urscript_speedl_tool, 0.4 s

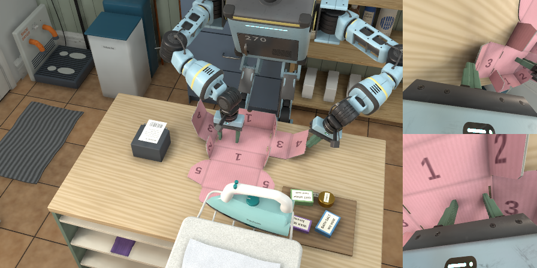R 57 1349 1239, 0 100 -1, -96 0 27, 58. L 361 1311 1165, -45 88 13, -86 -47 19, 0. Base. Camera 1363, -3 73 68, 100 4 0

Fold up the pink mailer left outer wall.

speedl(in_tool([0.000, 0.000, 0.000, 0.00, 0.00, 0.00]), a=5) # right
rq_move(120) # right
speedl(in_tool([-0.006, 0.045, 0.036, -0.48, -0.08, -0.36]), a=5) # left
rq_move(254) # left
set_base([0.000, 0.000, 0.000])
